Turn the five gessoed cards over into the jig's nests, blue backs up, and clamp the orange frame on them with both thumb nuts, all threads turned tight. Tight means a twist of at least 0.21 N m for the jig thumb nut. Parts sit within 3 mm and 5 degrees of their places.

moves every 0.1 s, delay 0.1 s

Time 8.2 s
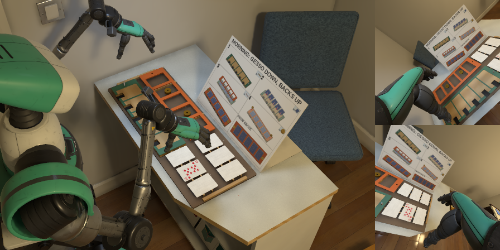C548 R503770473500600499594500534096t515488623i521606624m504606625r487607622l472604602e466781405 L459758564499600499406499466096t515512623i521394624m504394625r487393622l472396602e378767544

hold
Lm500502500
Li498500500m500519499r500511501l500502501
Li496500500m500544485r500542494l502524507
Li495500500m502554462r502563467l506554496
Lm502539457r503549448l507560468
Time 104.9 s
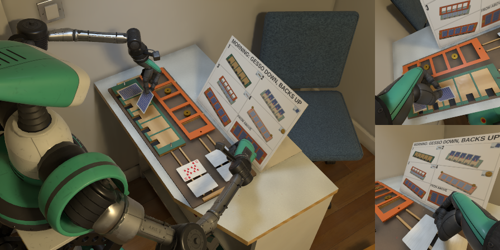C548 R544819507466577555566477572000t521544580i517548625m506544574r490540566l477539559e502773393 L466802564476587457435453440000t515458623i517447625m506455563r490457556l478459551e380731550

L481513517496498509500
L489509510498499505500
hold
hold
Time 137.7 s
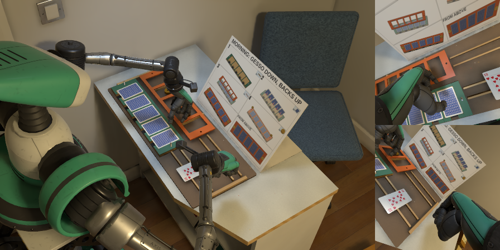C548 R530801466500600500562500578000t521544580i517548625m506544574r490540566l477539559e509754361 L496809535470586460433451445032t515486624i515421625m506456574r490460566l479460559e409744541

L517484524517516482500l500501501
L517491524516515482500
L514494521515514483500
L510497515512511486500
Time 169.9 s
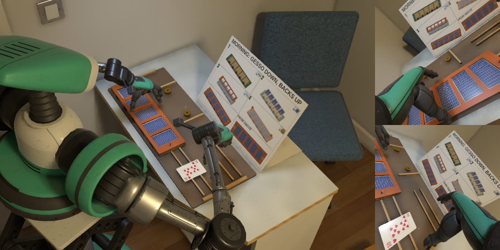C548 R527801493501600500548499588096t515488623i524606624m506606625r490540566l479539559e524754387 L466813556501600496414499449096t515512623i523398626m507393625r490460567l479461561e361744546

Ll500500499
hold
hold
hold
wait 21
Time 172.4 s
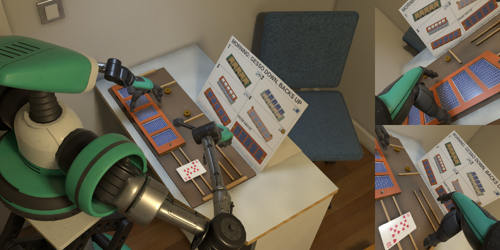C548 R527801493501600500548499588096t515488623i524606624m506606625r490540566l479539559e524754387 L466813556501600496414499449096t515512623i523398625m507393625r490460567l478461560e361744546

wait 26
R498496505500499500500t500511502i500496501m500496500 L501496501500502500500t500489502i500503500m500506500
R496492512500498500500t500516502i500490501m500490500 L502492504500503500500t500484502i500508500m500511500e501493502
R492493523500496500500t500516501i500488501m500488500 L506489510501505500500t500484501i500508499m500513500e504492503
R489497534500496500500t500512500i500488500m500488500 L509490516501506500500t500488500i500506498m500513500e507493504
R484502546500496500500t499511500i500489500m500488500 L513493523501507500500t500488500i500508499m500513500
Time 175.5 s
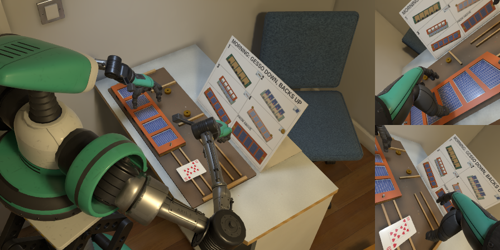C548 R526799498501600500545499589078t516503625i523595626m506597625r490540566l479539559e525755391 L467810558501600496412499452077t515498625i523407626m507404625r490460567l478461560e362742547

R481505555500496500500t499514500i500489500m500488500 L516494530501507500500t500486500i500512500m500512500
R479507561500495500500t500508500i500489500m500488500 L520495536501507499500t500488500i500513500m500512500
R478510563500495500500i500489500m500488500 L521498539501508499500t500497500i500512500m500511500
R478512564501495499500t500502500i500495500m500495500 L522501540502508500500t500498500i500505500m500505500
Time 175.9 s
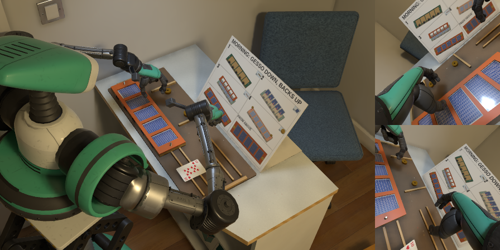C548 R519801518500600499540501592049t515517625i523581626m506581625r490540566l479539559e522762412 L474808569501600497408499462047t515482624i523419625m507420625r490460567l478461560e368741548

R478514564501496499500t500502500i500495500m500495500e477500559 L521504538502508500500t500498500i500504500m500504500
R479517560501496499500t500503500e475496555 L518509533502508500500i500501500m500501500r500500499
R482520553501496500500r500500499 L514513527502507499500t501493499i500504500m500504500r500500497l500500498
R486523541501496500500t500507499i500495499m500496499r500500498l500501498 L509517518502506500500t500499500i501500500m500500501r500500499l501500500
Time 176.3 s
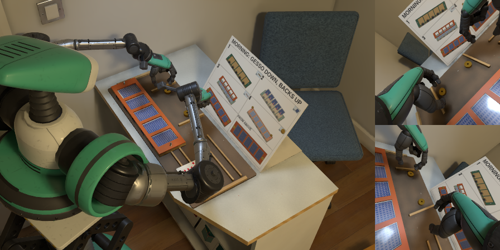C548 R510806544500600499534501594039t515519625i523573626m506573625r490540566l479539559e513763437 L482809584500600498404500472038t515479624i523426625m506427625r490460566l478461560e382743548

R490523530501496500500t500501500i500499500m500499500r500501500l501500500 L506517511502505500500t500496499i500502500m500502500l501500500
R494520517i500501500m500501500r500500501 L503514505t500502500i500500501m500499500r500500501l500500501
R498515507l500500501 L501510502501502500500i500501500
R500509501m500501500
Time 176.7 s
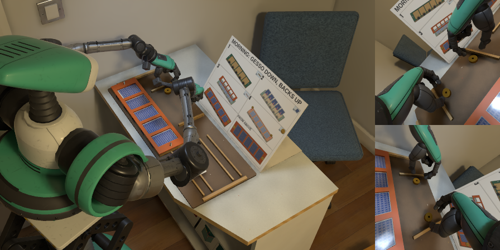C548 R505815557500600499529501596034t515522624i523571625m506571625r490540566l479539559e504762449 L485816589500600499402500479032t515476624i524428625m506429625r490460565l479461559e390747546

R500503500501499500500
Li500499500
L500500500
hold
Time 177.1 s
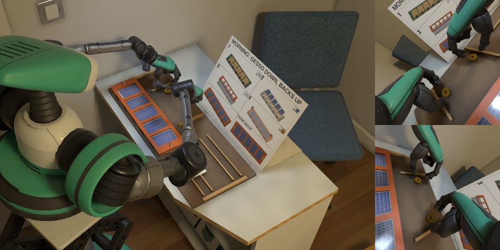C548 R505817557500600500528500596036t515522625i523572625m506572625r490540566l478539559e503762449 L485817590500600500402500480035t515478624i524428625m506428625r490460566l478461560e391747546

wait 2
R501506500 L500506498
R501512500500501499500 L501513497
R501516500 L501517497
R501515500 L501515499
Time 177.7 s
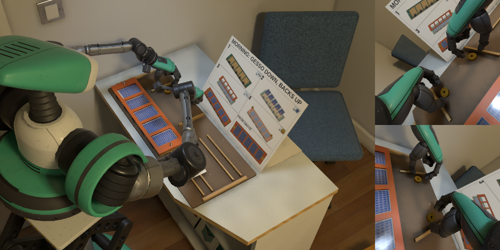C548 R506819557500600500528500596036t515522625i523572625m506572625r490540566l478539559e502763450 L485819589500600500402500480035t515478624i524428625m506428625r490460566l478461560e392748545

R500512500501500500500 L500513500
R499509500 L500510500
hold
hold
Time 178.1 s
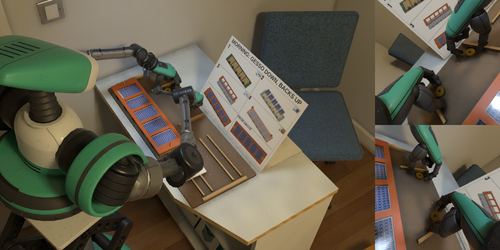C548 R506825557500600500529500596036t515522625i523572625m506572625r490540566l478539559e501764450 L485825589500600500402500480035t515478624i524428625m506428625r490460566l478461560e394751543

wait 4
R500500500 L499499500
hold
hold
hold
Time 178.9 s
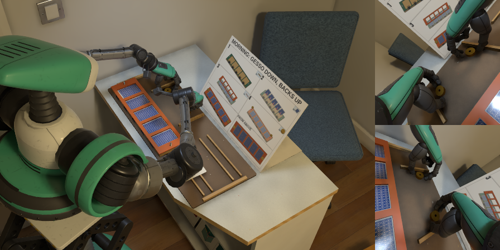C548 R506825558500600501529499596036t515522625i523572625m506572625r490540566l478539559e500764450 L485825589500600500402500480035t515478624i524428625m506428625r490460566l478461560e394751543

Rt500506500i500495500m500495500 Lt500496500i500505500m500505500
hold
Rt500505500i500495500m500495500 Li500505500m500505500
Rt500505500i500495500m500495500 Lt500497500i500505500m500505500
Rt500505500i500495500m500495500 Lt500497500i500505500m500505500
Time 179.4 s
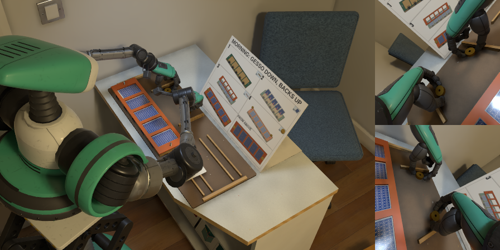C548 R506825558500600500529499596026t515527625i523567625m506568625r490540566l478539559e500764450 L485825589500600500402500480027t515474624i524432625m506433625r490460566l478461560e394751543

Rt500500499i500499500m500495500 Lt500497500i500503500m500505500
Rt500503499i500498499m500499499 Lt500502500i500499500m500505500
Rt501508498i499496499m500498499r500500499l501500499 Lt500497499i499503499m500501499
Rt501514497i499494498m500497498r500500497l501500497 Lt501491498i499505499m500503498r500499498l501500498
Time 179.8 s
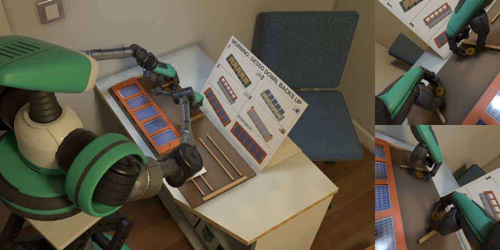C548 R506825558500600501529499596023t515527624i524566626m506564625r490540566l478539559e500764450 L485825589500600500402500480023t515474624i524435626m507437626r490460566l478461560e394751543

Rt501511498 Lt501489498r500500497
Rr500500497l501500497 Lr500500497l501500497
Rm500496499r500500497 Li500505499r500500497
Rt501510497r500500497l500500498 Lm499504498r500500497l501500497
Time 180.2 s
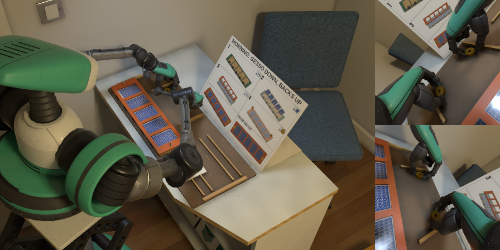C548 R506825558500600500529499596021t515529625i524565625m506564625r490540564l479539557e500764450 L485825589500600500402500480021t515473624i524436626m507437625r490460564l479461558e394751543

Rt501511497r500500497l500500498 Lt500491498i499506498r500500497
Ri499494499r500500497l500500498
Ri499493499m500495498l500501498 Lr500499497l500500498
Rr500501498l500501498 Lt501490498
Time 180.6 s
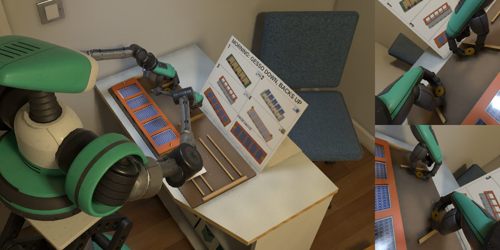C548 R506825558500600500529499596021t515529624i524566625m507564625r491540559l479539554e500764450 L485825589500600500402500480020t515473624i524436625m506438625r490460560l479461554e394751543

Rt501511497i499493498 Ll500499498
R500499500t501512497r499501499l500501499 Lr499499498
Rm499495498r499501499 Lt501489497l500499499
Rl500501499 Li499506498r500499499l500499499
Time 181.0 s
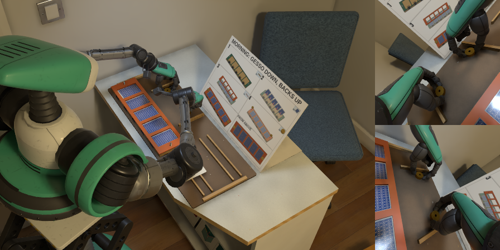C548 R506825558500600500529499596020t515529624i524565626m507564625r490541558l479541552e500764450 L485825589500600500402500480020t515473624i524436625m506438625r490459557l479460552e394751543

Lr500498499
Rt501513496i499493498r500501499 Li499507498m500504499l500499499
R499498499 L500498499500499500500t501489497
R499494499500497500500i499492498r500502499 L500493499500495499500t501488497m500505499
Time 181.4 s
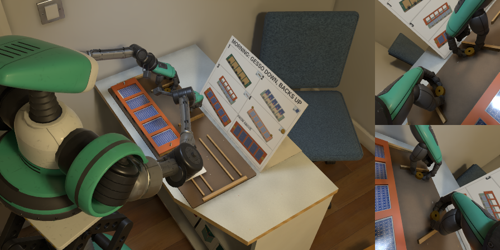C548 R506825558500600500529499596020t515529624i524565626m506564625r490541557l478542551e500764450 L485825589500600500402500480020t515472624i524436625m506438625r490458556l478459551e394751543

R500489499500493500500 L499487500500490499500e489488507
R499482498500488500500 L496480500500483500500t502488497
R498477495500484500500 L493476500500477500500
R497476490500480500500 L488475500499470500500
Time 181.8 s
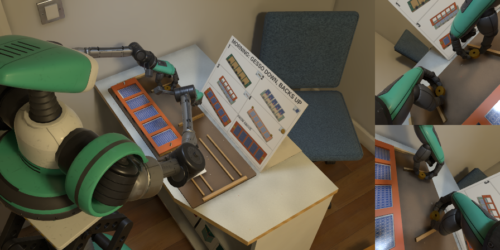C548 R505821557500600500520499598020t515529624i524565626m506564625r490543556l478542551e502763449 L485821589500600500405500468020t515472624i524436625m506438625r490457556l478458551e390747546

R496476486500476500500 L483476502499464500500
R494479480499471501500 L478479504499460500500
R492482476499467501500 L475484504499457500500
R491486473500465501500 L473489505499456501500
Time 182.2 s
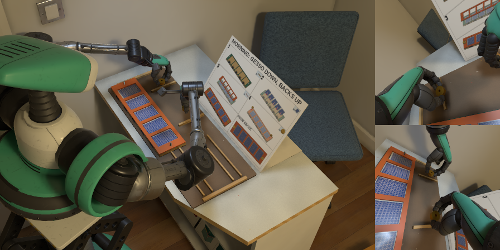C548 R504812552501600500488500599020t515529624i524565626m506564625r490543556l478542551e509761444 L478812590501600500430501429020t515472624i524436625m506438625r490457556l478458551e381742548

R490490471500465500500 L472492505500456501500e500499500
R490494469499465500500 L471495506500457501500e504500500
R489497468499465501500 L470497506499457501500e507502500
R489499468499465501500 L469500505499457501500e510504499
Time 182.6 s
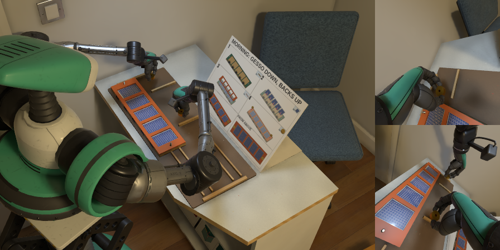C548 R500808541501600501444500583020t515529624i524565626m506564625r490543556l478542551e513760439 L467808592501600501482501402020t515472624i524436625m506438625r490457556l478458551e379742549

R489500469499465501500 L469500505499456501500e512505498
R489500470499465500500 L471500505499456501500e515505497
R490502470499465500500 L471502505499456501500e515506496
R491502472499466500500 L472502504499457501500e517505496
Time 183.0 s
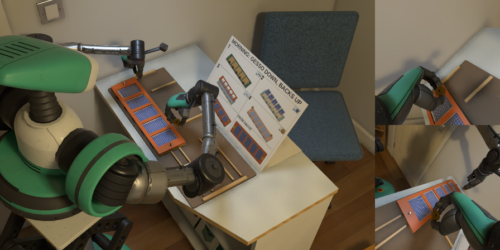C548 R495808529500600501412500547020t515529624i524565626m506564625r490543556l478542551e515760437 L455807595501600501541500409020t515472624i524436625m506438625r490457556l478458551e383743548

R492503475498467501500 L473503504498457501500e518505496
R492503480498470500500 L477504503498459500500e520505496
R494503485499473500500 L481505502499461500500
R496503490499478500500 L486503501499467501500
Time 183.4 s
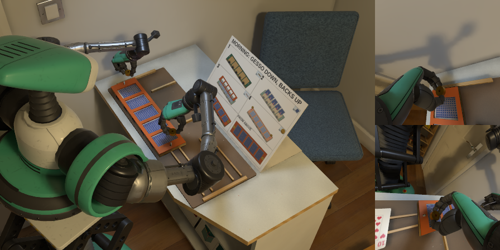C548 R492809519500600501400500504020t515529624i524565626m506564625r490543556l478542551e514759439 L445808597501600501584500446020t515472624i524436625m506438625r490457556l478458551e390745547

R498503493499482500500 L491503501499474501500
R499502496499488500500 L496502500499481500500
R500501498500492500500 L498502500500487500500
R499501499499496500500
